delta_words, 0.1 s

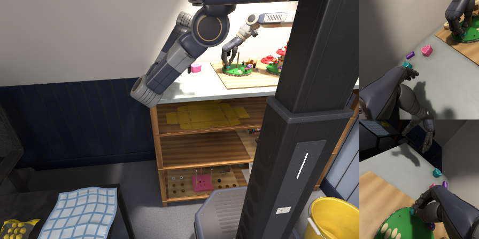R 259 375 1115, 0 100 1, -100 0 -6, 0, tips 16 44 124, 24 52 125, 7 49 124, -10 40 61, -21 39 55. L 25 328 948, 0 100 0, 11 0 -99, 96, tips 15 12 123, 21 -106 124, 4 -106 125, -13 -107 122, -28 -104 102. Base. Camera 1303, -2 55 83, 100 3 0

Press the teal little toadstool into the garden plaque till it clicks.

R up 7 tipaway 0t500506497i499500499m500502499r500500499l501500500 L away 1 B500500500
